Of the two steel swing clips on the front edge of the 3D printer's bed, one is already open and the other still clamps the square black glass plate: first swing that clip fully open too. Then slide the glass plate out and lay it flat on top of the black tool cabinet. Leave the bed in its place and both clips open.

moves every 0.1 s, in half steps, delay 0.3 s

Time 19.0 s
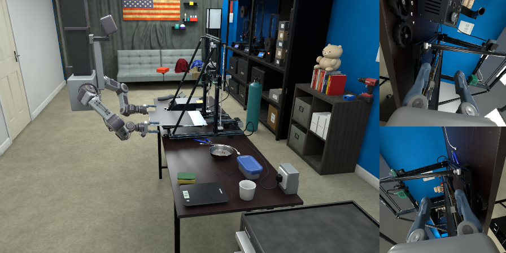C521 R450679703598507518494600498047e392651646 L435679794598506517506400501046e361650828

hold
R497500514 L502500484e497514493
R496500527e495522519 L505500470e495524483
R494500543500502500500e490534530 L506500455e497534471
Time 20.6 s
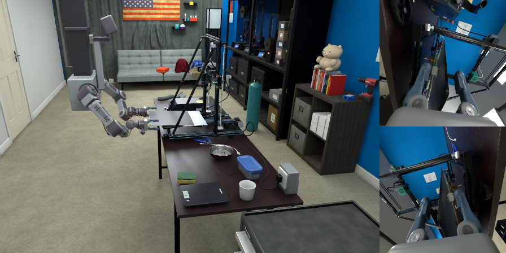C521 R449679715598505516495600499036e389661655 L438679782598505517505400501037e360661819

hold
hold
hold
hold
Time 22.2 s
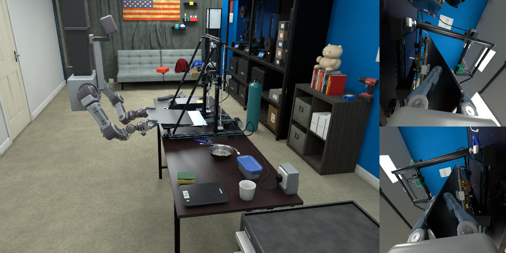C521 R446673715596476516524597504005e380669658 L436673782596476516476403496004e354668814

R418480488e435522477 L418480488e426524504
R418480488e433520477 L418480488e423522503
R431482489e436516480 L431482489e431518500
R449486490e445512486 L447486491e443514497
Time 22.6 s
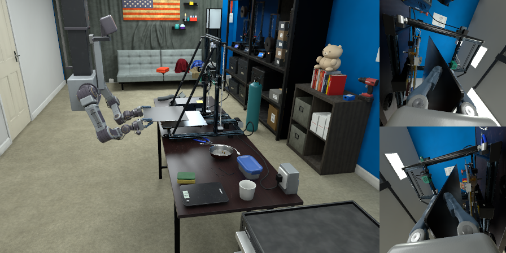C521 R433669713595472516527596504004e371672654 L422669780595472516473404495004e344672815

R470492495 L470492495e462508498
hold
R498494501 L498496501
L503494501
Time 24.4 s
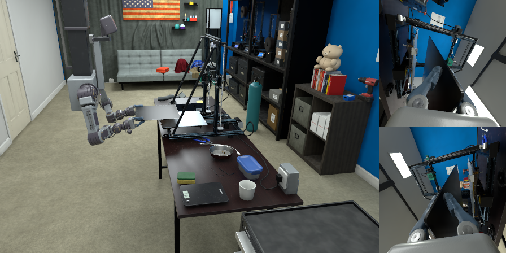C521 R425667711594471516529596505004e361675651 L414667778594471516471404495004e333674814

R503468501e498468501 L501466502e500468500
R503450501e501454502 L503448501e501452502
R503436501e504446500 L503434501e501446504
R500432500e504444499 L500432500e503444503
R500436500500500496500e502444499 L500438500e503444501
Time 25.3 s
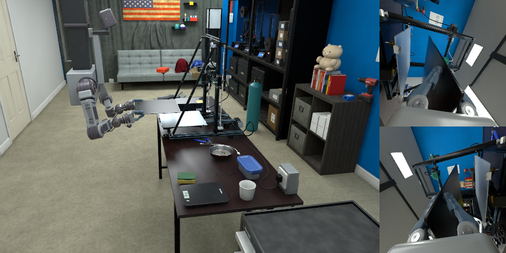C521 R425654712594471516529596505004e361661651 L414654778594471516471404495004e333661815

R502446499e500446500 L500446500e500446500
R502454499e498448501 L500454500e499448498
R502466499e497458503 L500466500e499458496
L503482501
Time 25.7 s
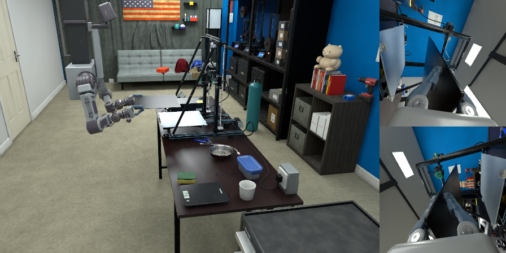C521 R425644712594471516529596505004e361652651 L414644778594471515471404495004e333652815

hold
hold
hold
B497498498
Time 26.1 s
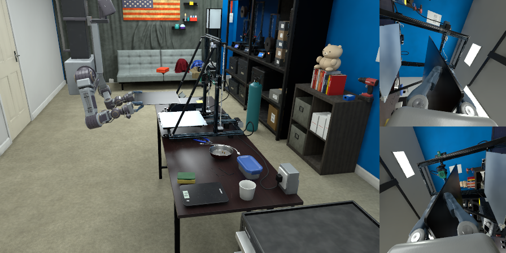C521 R425640711594471516529596505004e361647651 L414640778594471515471404496004e333647814

B487492493
R499498498 B473485487
B461479481
B454475478
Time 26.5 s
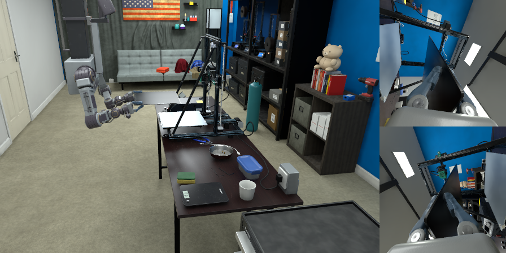C521 R423640710594470515529596505004e358647649 L413640776594470514471404495004e332647813

B453474477
L500496500 B458476479
R503496501 B467481483
B479488490
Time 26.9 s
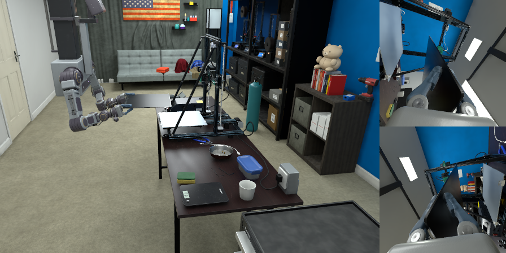C521 R404640690595471509529596503004e336647634 L398640757595471508471404497004e320647799

B493495495
B506497492
B515492482
B522484469
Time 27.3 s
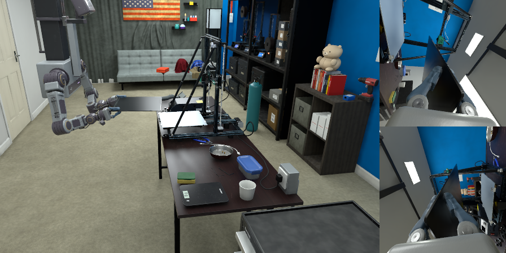C521 R393640679596471506529596502004e324647626 L390640746596471505471404499004e314647791

B528477457
B535471448
B540466440
B544462432
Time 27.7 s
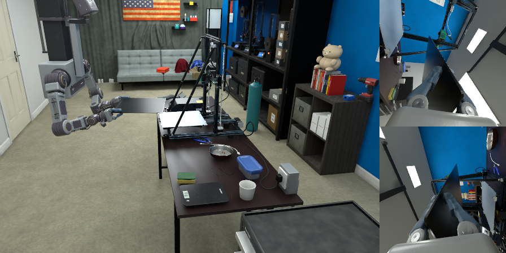C521 R400640666596471497529596499004e326647619 L402640733596471497471404501004e330647784

B547459427
B549458424
B550457423
B549458424
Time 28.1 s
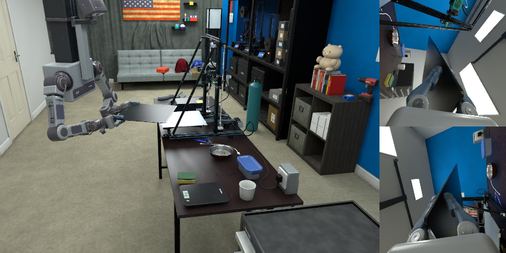C521 R409640631593471478529596493004e327647599 L425640696593471478471404507004e365647761

L500498500499500496500 B547459427
B545462431
B541466437
B536470445
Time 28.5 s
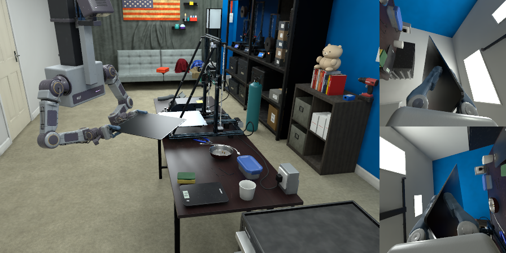C521 R411640589586471458526596487004e324647578 L441640649585471457474404513004e397647726

B529476455
B522482466
L501496504500500496500 B515488477
B508494489
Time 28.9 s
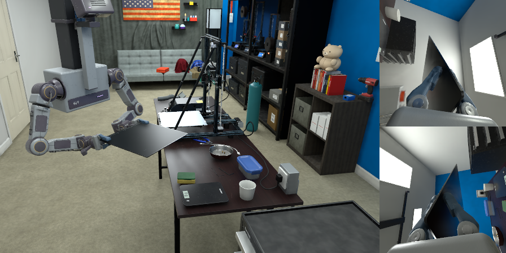C521 R406640559577471444524596482004e318647563 L446640613577470443476404518004e415647696

L501496502 B503500497
B503505499
B507508496
B511511493
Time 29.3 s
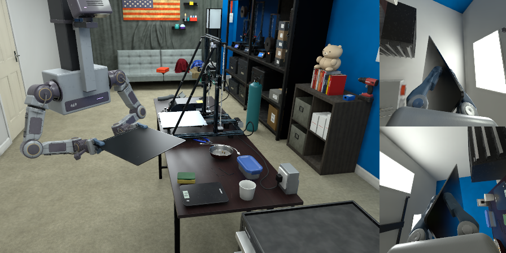C521 R404640552575471440523596482004e316647559 L446640604574471439477404518004e420647688

L503496497497500497500 B515515491
B518518489
B522522486
B525525484
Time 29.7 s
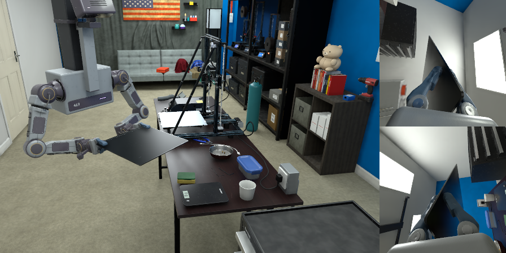C521 R408640552574471439522596481004e321647561 L451640603573471438477404518004e427647688

B528528483
B530531482
B533533480
B536536478
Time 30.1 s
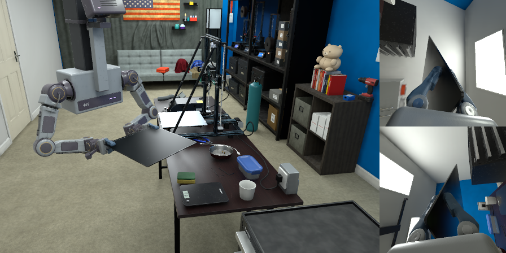C521 R419640551571471436522596480004e332647564 L465640601570471435478404520004e444647687

B539539476
B541541474
B544543473
B546545472
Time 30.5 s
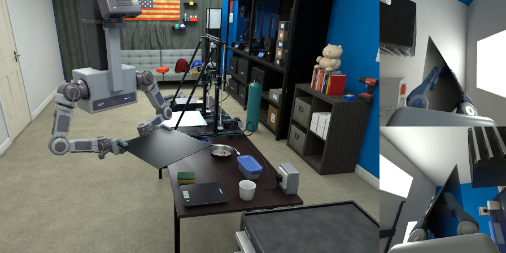C521 R438640549566471430520596479004e349647568 L487640595565471430480404521004e469647683

B547547472
B548548471
B550549469
B551550468
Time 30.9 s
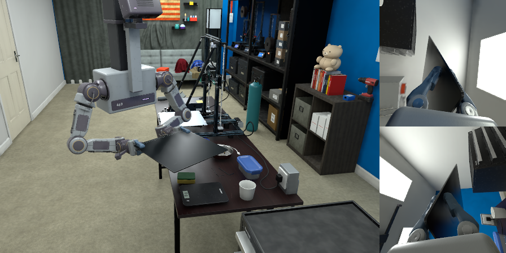C521 R455640545560471426518596477004e371647571 L508640587559471425481404523004e500647675

B552551468
B553552468
B553552468
B553552468
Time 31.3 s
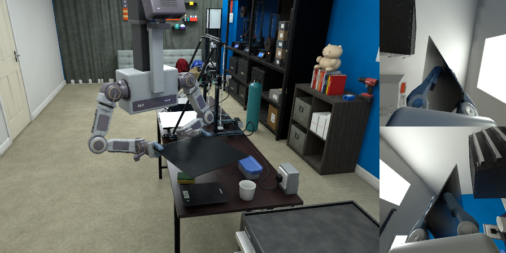C521 R480640538552471420516596475004e396647572 L537640574551471419484404525004e534647664

B552552468
B552552468
B552551469
B551550469
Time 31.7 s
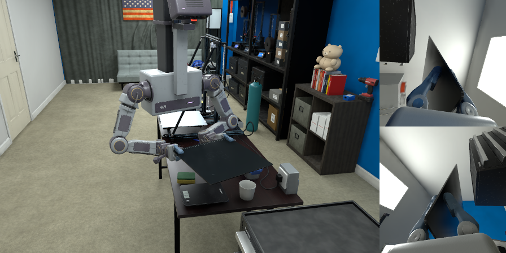C521 R499640530545471415514596474004e422647571 L559640561544471415486404526004e568647649

B550549470
B548548470
B546547471
B545545473
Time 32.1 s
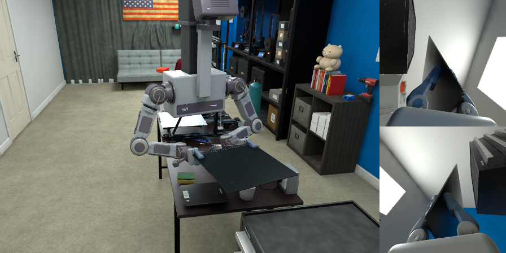C521 R522640518535471411511596473004e447647568 L585640542535471411489404527004e600647631

B543543474
B541540475
B538538476
B535535478
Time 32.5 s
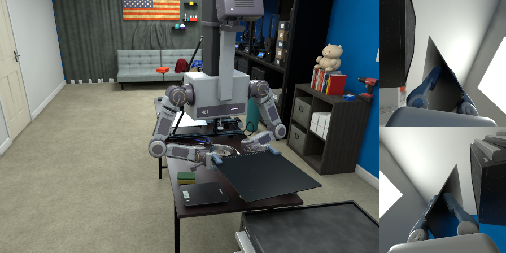C521 R539640507528471409509596472004e469647563 L604640526527471408491404528004e627647613

B533533480
L500498500 B530530482
B527527484
B523524485
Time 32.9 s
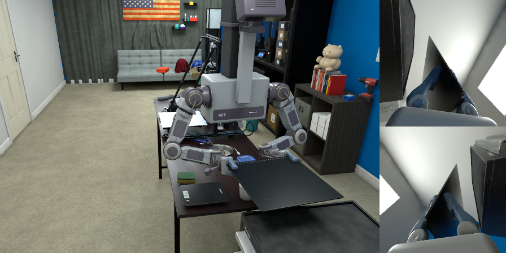C521 R550640498523471407507596472004e485647558 L616640514522471407493404529004e646647597

B520521487
B517518489
B514514492
B510510494
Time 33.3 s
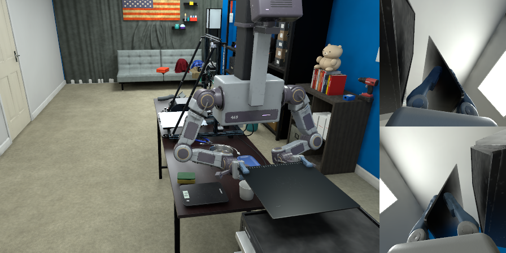C521 R560640490518471406505596471004e497647553 L626640503517471406494404529004e659647585

B506504496
B503500498
hold
hold
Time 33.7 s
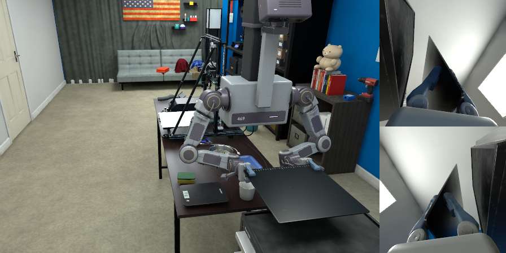C521 R562640488516471406505596471004e501647551 L629640499516471406495404529004e665647580

hold
R507504486503500501500e504502505 L508502488503500501500e502500506
R514508475510500503500e510506509 L514508475509500501500e502500510
R520512464516500502500e517508510 L519512467516498502500e503500512
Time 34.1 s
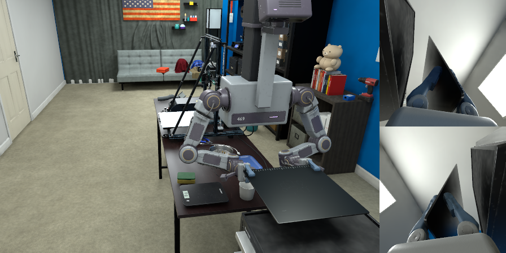C521 R562640487516471406505596471004e501647551 L628640499515471406495404529004e664647579

R523512461518500501500e520510507 L524514462518498501500e502500510
R524514458519500503500e522508500 L524514462519498503500e503498503
R524514458519500503500 L523514461519498503500
R522514459516500502500 L524514462516498502500
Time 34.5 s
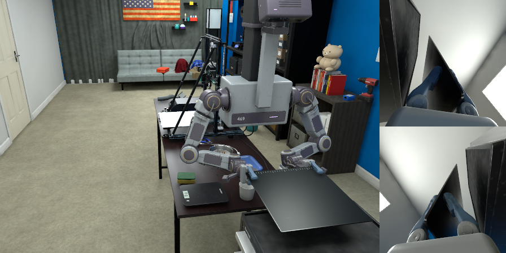C521 R565642482517482403503598482004e503648552 L632642493516482403497402518004e665646581

R520514464516500502500 L521514466516498502500
R514516475512500502500 L514516477512498502500
R508520488510500503500 L508520488509498501500
R502524499505500502500 L504524499506498500500
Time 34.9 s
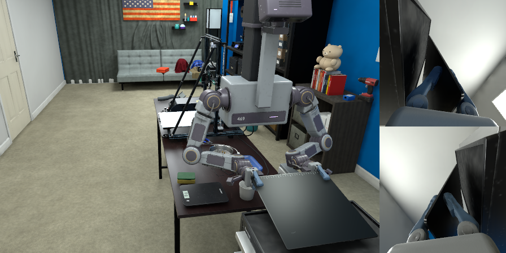C521 R568645476518493402502600493004e507649550 L635645488517493402499400507004e667645579

R499528503507500501500 L501528502506498500500
R498536505512500502500 L500536504512498502500
R499546507519500503500 L499544507518498501500
R499554509523500504500 L499552509523500504500
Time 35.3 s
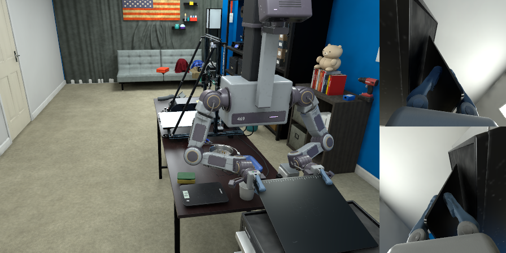C521 R569649475518499402500600499004e508649550 L636649487517499402500400501004e667645579

R499556509523500504500 L499556509523500504500
R499550507519500503500 L499548507519500503500
R500540504514500503500 L500538504514500503500
R499528503510500503500 L499526503512500502500
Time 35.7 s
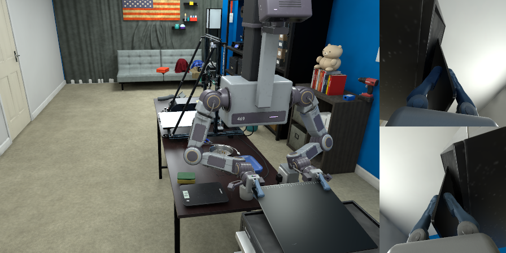C521 R569657476518510402498599510004e507649551 L635657488518510402502401490004e667645580

R500518500507500501500 L501516502
R500508500 L500508500
hold
R500500500 L500500500503500501500
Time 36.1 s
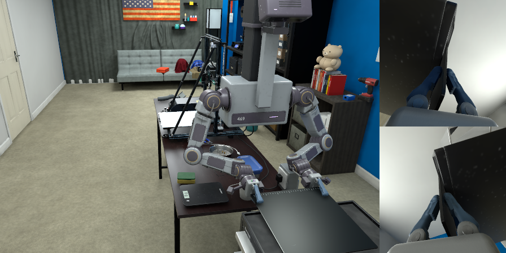C521 R569663477518517403497599516004e507649551 L635663489518517403503401483004e667646580

hold
hold
hold
R500500500504500500516 L500500500502500499516
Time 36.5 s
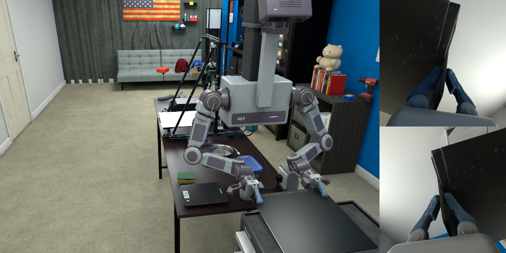C521 R569663477518517403497598517004e507649551 L635663489518518403503402482004e667646580

hold
hold
hold
hold
hold
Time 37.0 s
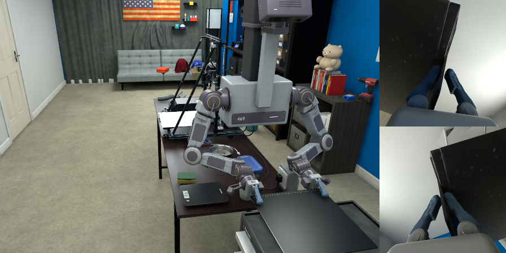C521 R569663477518519403497598519013e507649551 L635663489518519403503402481016e667645580

R493500499500500500518 L507500501501500502518
R483500496 L517500504
R465500494 L535500506
R447500491 L553500509
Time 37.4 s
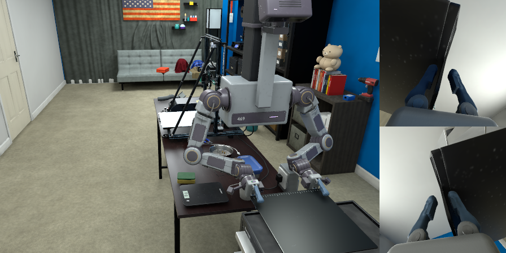C521 R568663477518519403497598519030e507649551 L636663489518519403503402481030e667645580

R442500491501494508500 L558500509504508494500
R452500493506480521500 L549498509512520482500
R466496496511468532500 L535494507521532472500
R471490499514460540500 L527490509525540466500
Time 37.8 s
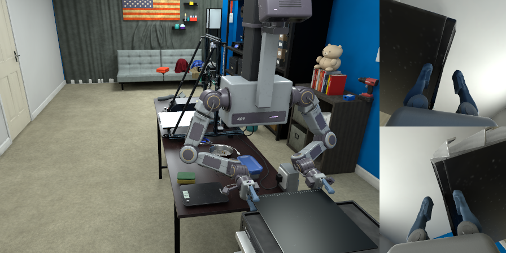C521 R562663475518519404496598519040e499646550 L643663490517520403503402481040e674641582

R475484503515456543500e405410471 L522484511529544465500
R479478506517452547500e411398471 L519480514532548461500
R487472512517452549500 L509474516534548461500
R496470517517450549500 L500470517533550459500
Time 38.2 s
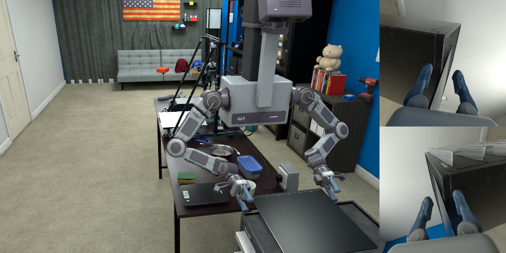C521 R556661475534533412468592522040e484635545 L648661492499532405478408469040e688627583

R506472521517450549500 L487472516533550459500
R516478524518450551500 L476478516533550459500
R524488523518450551500 L468488513533550459500
R528498521518452551500 L465496510533550459500e496494446
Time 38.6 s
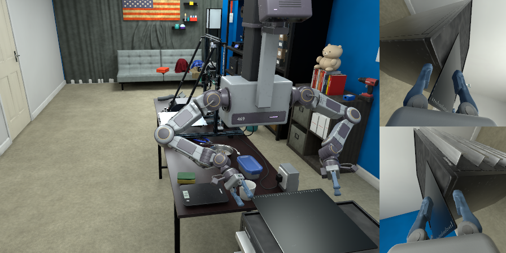C521 R556657478546551427439578516040e474618540 L647657494483551416448423463040e697610584

R529506519517452549500 L464504506534548461500e484510427
R530512516517454549500 L465510505534546461500e477516415
R529514512517454549500 L467512504532546461500e467514406
R529514512519456546500 L469514504530544462500
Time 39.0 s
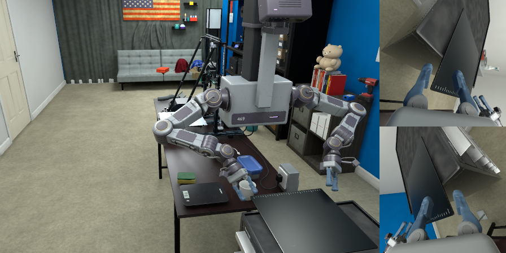C521 R560656481547568443419559504040e477613530 L642656496477568430426441468040e697608576

R521510509515464537500 L475510501525536471500
R513506506510478524500 L483506500516524481500
hold
hold
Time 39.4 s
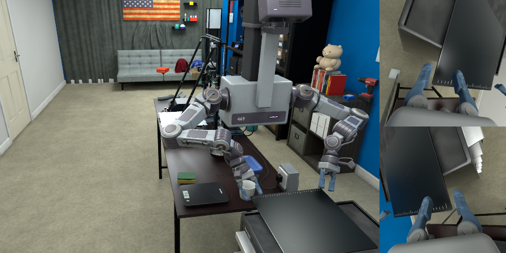C521 R565659483538584461408535485040e488612518 L637659496478584450408464481040e692609562

hold
hold
hold
R501500502
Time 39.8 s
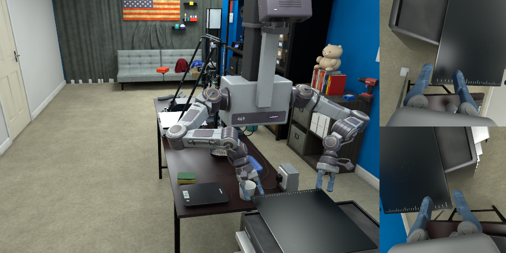C521 R565659483536586464407532483040e491611516 L636659496478586453407467484040e691609559

hold
L497502499
hold
hold
L500500500
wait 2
